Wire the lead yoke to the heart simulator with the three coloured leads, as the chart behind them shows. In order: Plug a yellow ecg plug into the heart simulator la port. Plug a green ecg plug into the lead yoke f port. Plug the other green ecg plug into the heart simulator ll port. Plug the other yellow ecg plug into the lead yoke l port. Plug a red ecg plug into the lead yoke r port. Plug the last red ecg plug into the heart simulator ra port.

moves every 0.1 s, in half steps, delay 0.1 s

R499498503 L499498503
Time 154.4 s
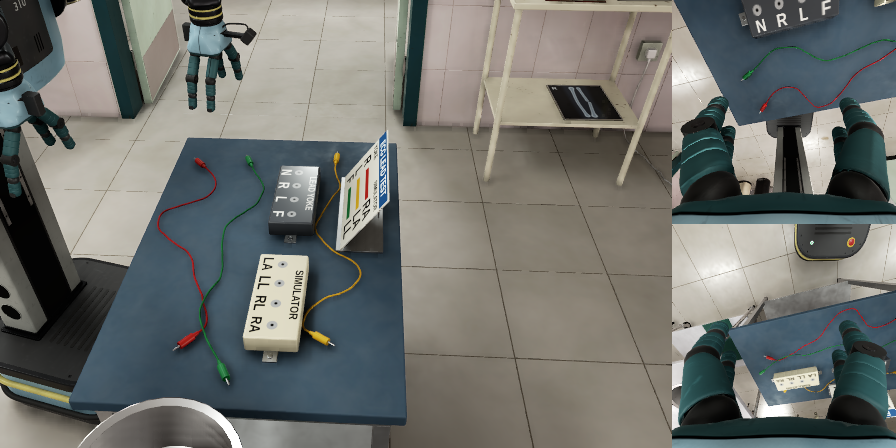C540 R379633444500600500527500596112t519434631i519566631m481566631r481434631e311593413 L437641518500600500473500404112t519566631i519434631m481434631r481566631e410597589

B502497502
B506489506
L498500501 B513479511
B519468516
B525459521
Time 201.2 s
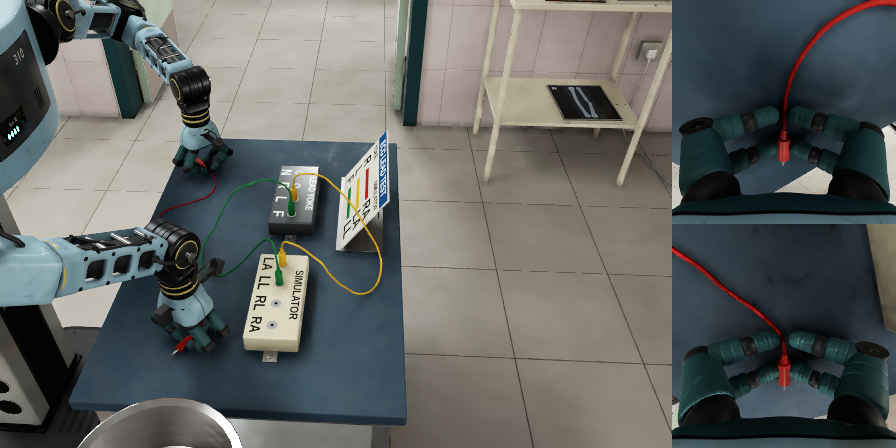C540 R436705415501600502584500446006t519489609i519512609m481513608r481487608e394612362 L420705538502600498425500434006t519511609i519489609m481487608r481513608e369636596

Rt500505500i500496500 Lt500495500i500505500
Rt500504501i500496501 Lt500495500i500505500
Rt500504501i500496501 Lt500495500
Rt500505501i500496501 Lt500499500i500503500
Rt500502498i500497498m500498499r500502499 Lt500496496i500507495m500506497r500494497
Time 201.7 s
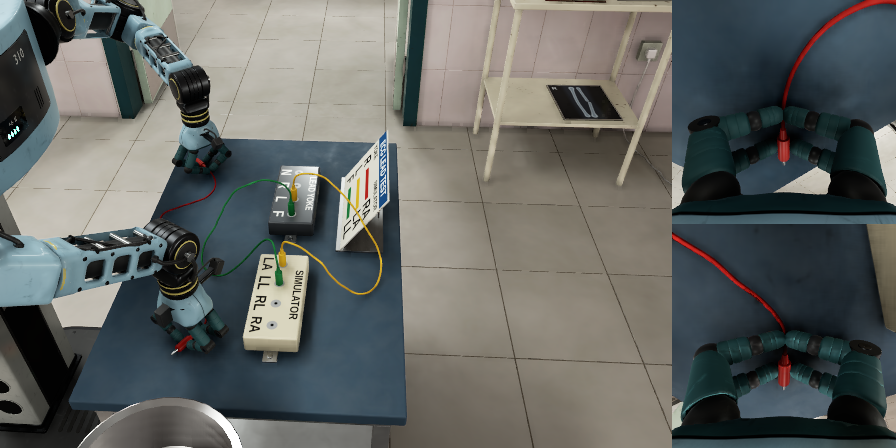C540 R436705415502600502584500446000t519494609i519508609m481514608r481486608e394612362 L420705538502600498425500434000t519506610i519492610m481486608r481514608e369636596

Rt500506494i500490492m500490494r500510494 Lt500492492i500513489m500513491r500487491
Rt500510491i500484486m500484489r500516489 Lt500489490i500517484m500517487r500483487
Rt500511490i500483485m500484488r500516488 Lm500515488r500485488
R497502499t500510491i500484486m500486489r500515489 L497500499i500516486r500486489
R497498499 L498496501m500514489
R499490498 L500486500
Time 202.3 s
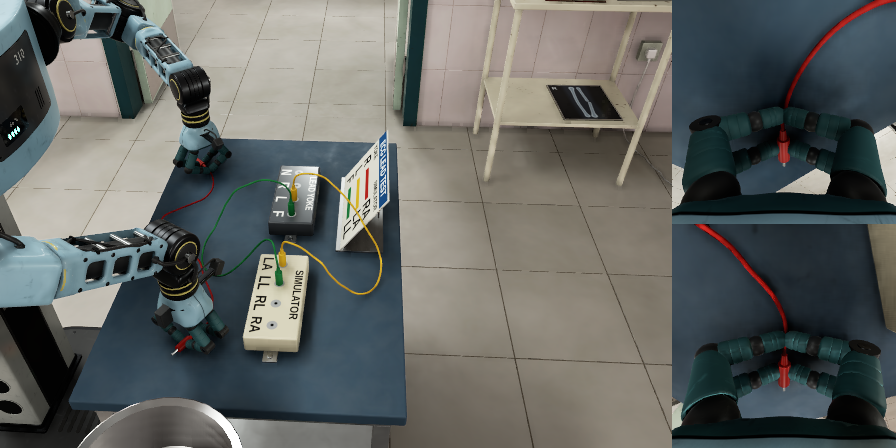C540 R436705415502600502584500446000t519495608i519507608m481511607r481489607e394612362 L420705538502600498425500434000t519505608i519494608m481489607r481511607e369636596

R499474498502500499500i500484487 L502472499499500498500
R506456499506502495500 L510456493495500494500
R514444502515506490500 L524444485486498487500
R529438503527510482500e454486468 L543440475475496477500
R540440504540514472500e438494460 L566440466463494468500
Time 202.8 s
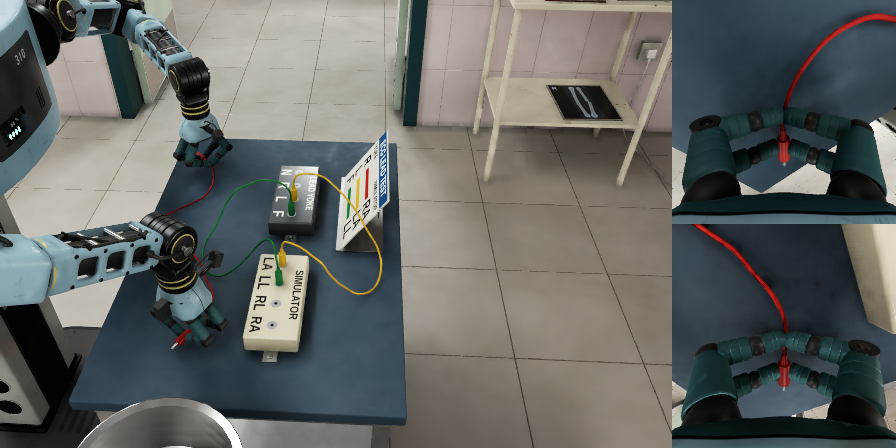C540 R438699415504600506584500445000t519495608i519507608m481511607r481489607e391611360 L421699537505600495425500434000t519505608i519494608m481489607r481511607e369633597

R552440504550516462500 L581440456454492459500
R558442503556518457500 L592442452447492451500
R562444502558520452500m500486489 L597442449445492447500
R563444499559520449500 L600444450444492444500
R562448497557522445500 L600448450445490443500
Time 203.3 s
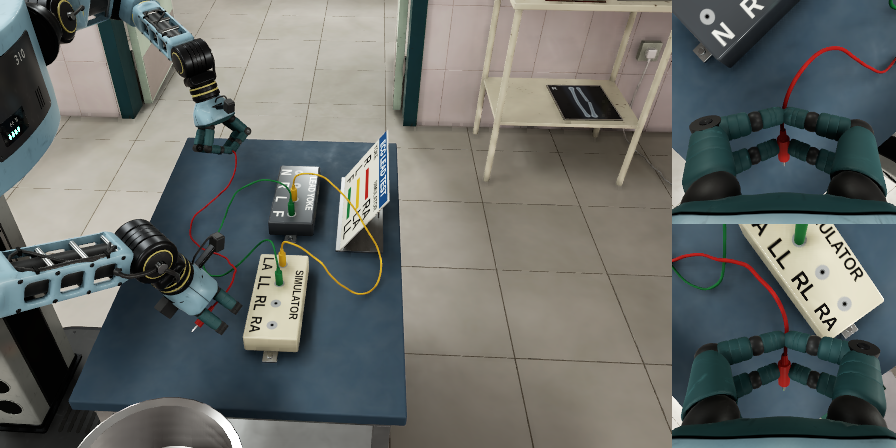C540 R449687417530588537577500436000t519495608i519507608m481511607r481489607e377612352 L439687528533588466429500430000t519505608i519494608m481489607r481511607e367624599

R560454498554524444500 L598454451445488443500
R552466495546524449500 L584464458453488448500
R538478496534518462500 L561478470464490460500
R524490499524514472500e493526499 L542490480475490470500e494544485
R516494501517512477500 L531496486482492478500e493560479
